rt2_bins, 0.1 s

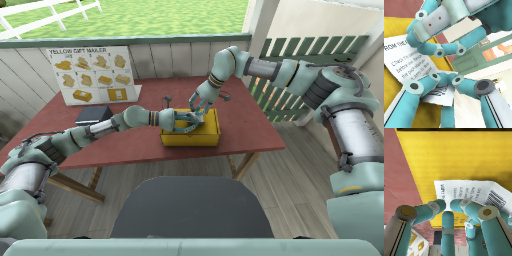R 555 -19 115, 2 42 -91, -87 46 19, 8, tips 0 -12 147, 11 6 147, -11 6 147. L 485 -12 115, 14 -96 -23, 0 -24 97, 0, tips 0 6 146, 6 -3 147, -8 -5 146. Base. Head 0 49. Camera 101 1 512, 66 0 -75, 0 -100 0

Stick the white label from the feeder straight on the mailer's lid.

0 128 129 124 128 128 128 241 128 128 128 128 128 128 128 128 128 128 128 128 127 129 128 255 128 128 128 128 128 128 128 128 128 128 128 128 128 128
